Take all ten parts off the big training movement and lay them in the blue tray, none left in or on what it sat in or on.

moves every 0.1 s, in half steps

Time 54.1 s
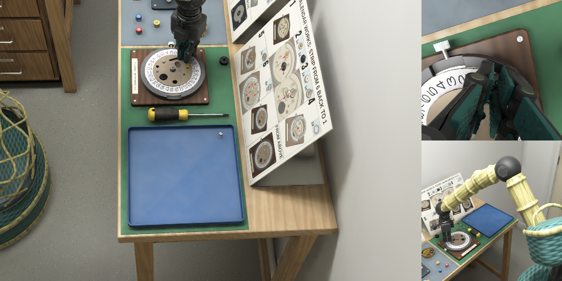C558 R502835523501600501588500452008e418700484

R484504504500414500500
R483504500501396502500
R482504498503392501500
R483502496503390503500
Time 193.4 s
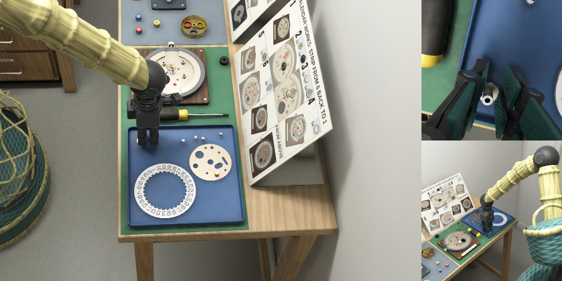C558 R478840458500600500507500400019e399694442

hold
hold
hold
R501492502
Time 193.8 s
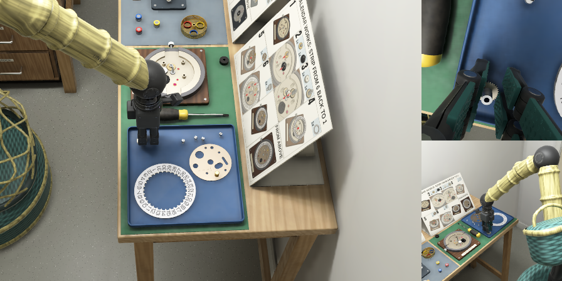C558 R478840458500600500507500400019e399694441

R498482501
R498474501
R501468504501496502507
R504454516500474506500e480498476
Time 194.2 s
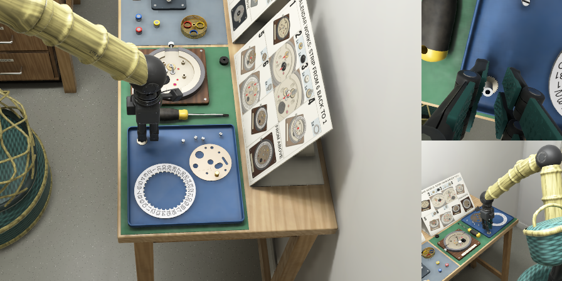C558 R478835458500600500507500400019e395693441

R506442532499450509500e484502470
R510442565496434512500e503504492
R517452594492424514500
R522470614491416514500
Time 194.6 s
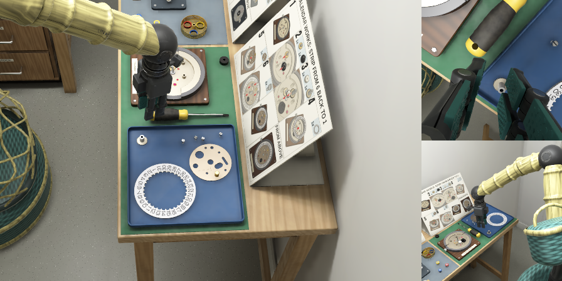C558 R480823468493600496546500411026e396693440

R522486618491414514500
R519506611489416511500
R518520598488420509500e558520561
R515530572487430505500e548520548
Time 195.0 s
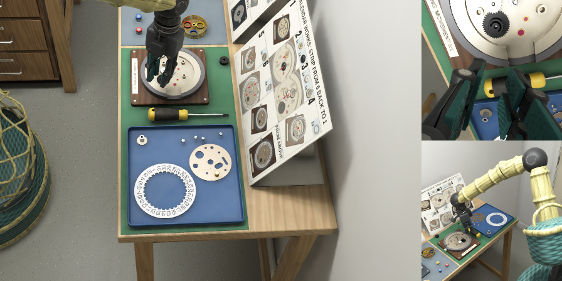C558 R485822493491598481590500457026e409697453

R507534540490442502500e532514533
R501522515496466501500
R500506504
hold
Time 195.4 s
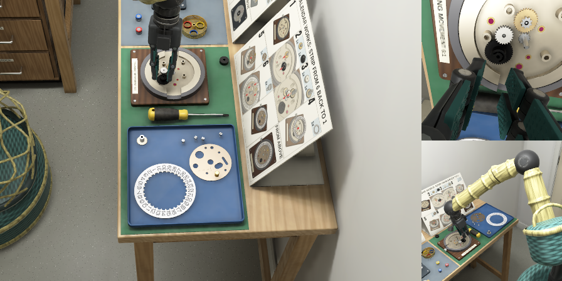C558 R486827501497596473600501492026e413699458

hold
R500512500
R500526500
R500530500
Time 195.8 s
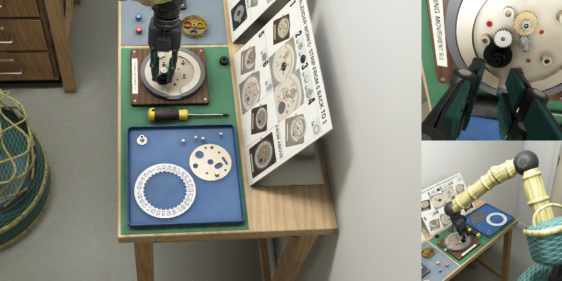C558 R486830501497596473600500491026e415700458

R498528501
R498520501
R498514501
R498508501
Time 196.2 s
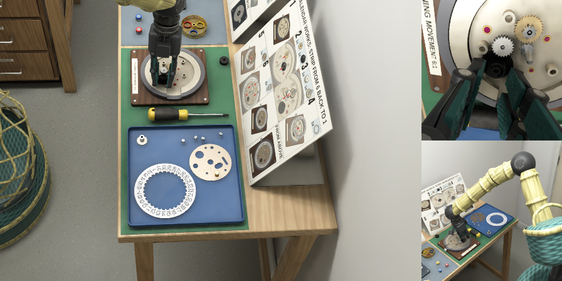C558 R486834501497596473600500491026e417701460

R500504500
hold
R498500501499498498474
hold
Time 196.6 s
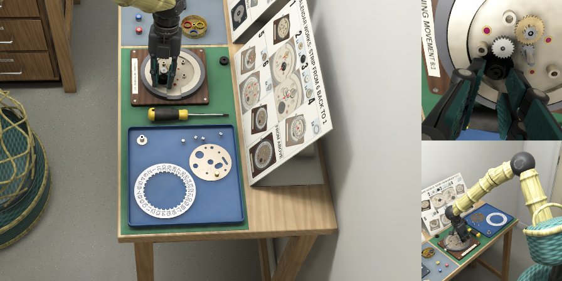C558 R486835501497596473600500491026e417701460

R499498503500500500500
hold
R500500500
hold
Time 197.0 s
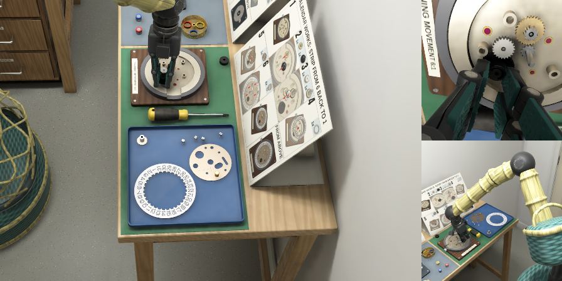C558 R486835501498596473600500492017e417701460

hold
R500496500
R500490500
R499484498
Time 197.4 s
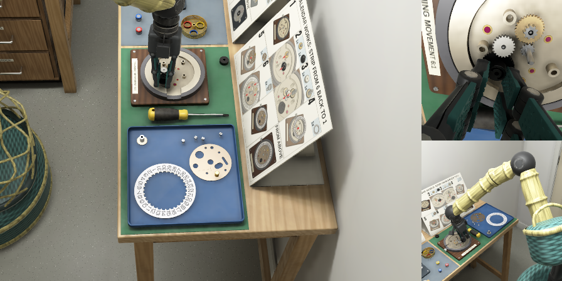C558 R486835501498596473600500492017e417701460

R499480498
R499470498
R500464494e483490483
R495460476e474490467
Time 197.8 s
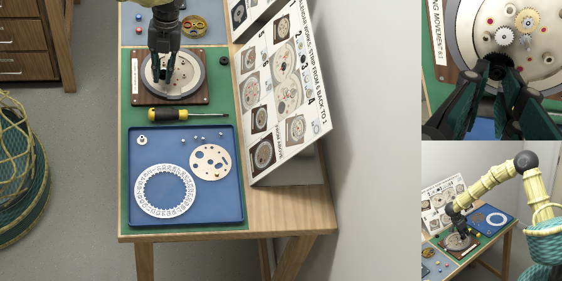C558 R486829500498596473600500492017e413699458

R491460450500498500500
R486466420500496500500
R482476398500496500500
R480490386498496501500e452502415
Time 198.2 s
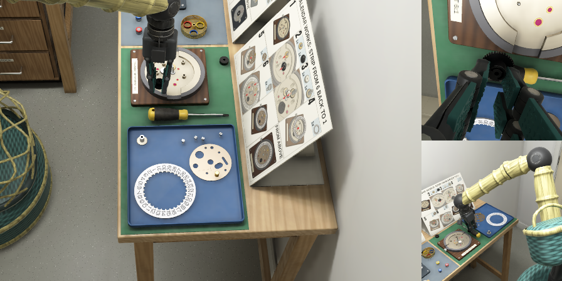C558 R484822486499596473600499494017e403697444

R478500382498494501500
R481510383498494501500
R480518388498496501500
R482530398498496501500e470520434
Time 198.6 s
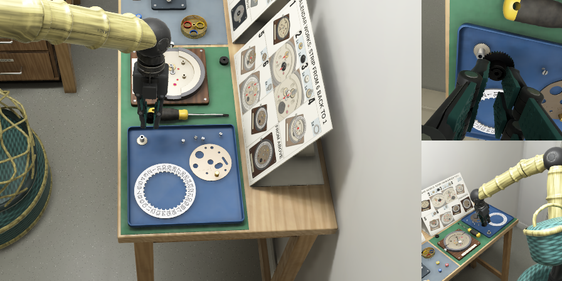C558 R479823457500596473600500498017e394699426

R483540412498496501500e480524443
R488544440498496501500
R496540472497496499500
R499522492
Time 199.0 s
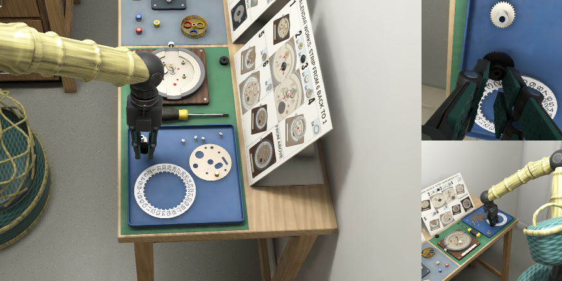C558 R477832444500596473600500501017e392703417

R498506501
hold
hold
R500510500
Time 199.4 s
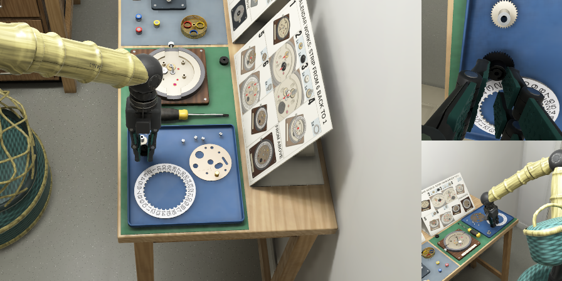C558 R477833443501596472600500501017e392703417

R498520501
R498524501
R498522501
R498516501
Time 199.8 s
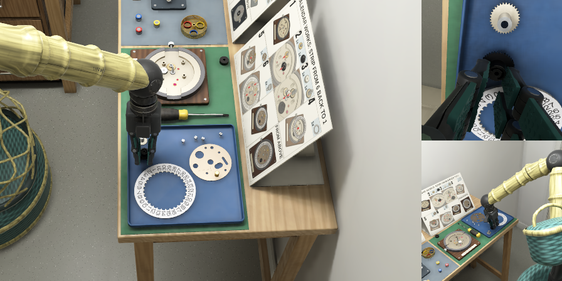C558 R477838443500596472600500501017e395705418

R500510500e506508493
R500506500
R500504500500500500510
R499500503500500500508
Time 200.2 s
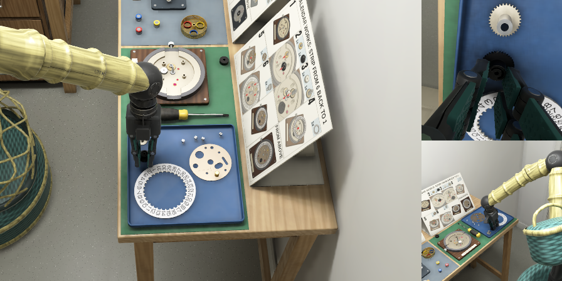C558 R477840443501596472600500501024e396706418

R499498503
hold
hold
hold
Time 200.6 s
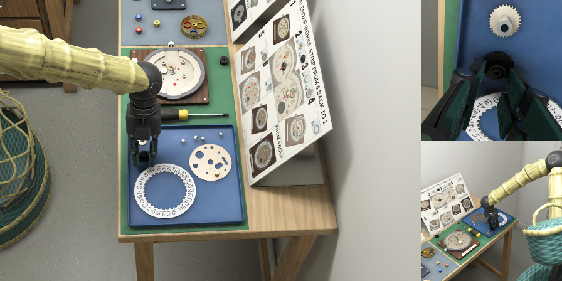C558 R477840443501596472600500501025e396706418

R500492500
R498482501
R498474501
R500468504500502500497
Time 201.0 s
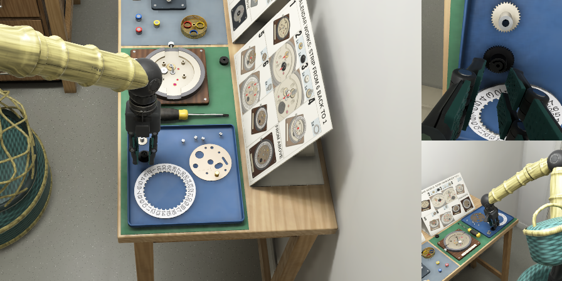C558 R476836443501596473600500501025e394704417

R502456516498510501500
R504446533496520501500e494478530
R509446563496526501500e511474551
R512452587496530501500e527470575
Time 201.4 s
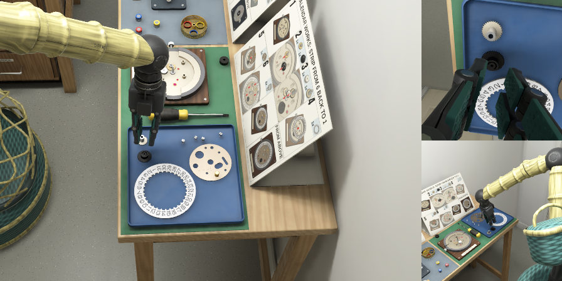C558 R478825453496596471599500485022e394700424

R514464604496532501500e539474590
R515476612496536501500e544482597
R515486612496538501500e547490600
R515494612496536501500e548496597
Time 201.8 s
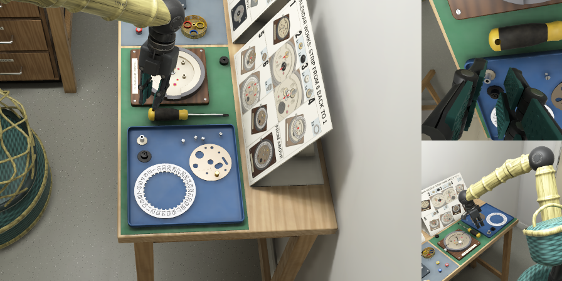C558 R481820477487594470591500459023e402695446

R514500615497536503500e549502595
R513506613497536503500e549510593
R512514603497534503500e545516583
R511522590498532501500e541520572
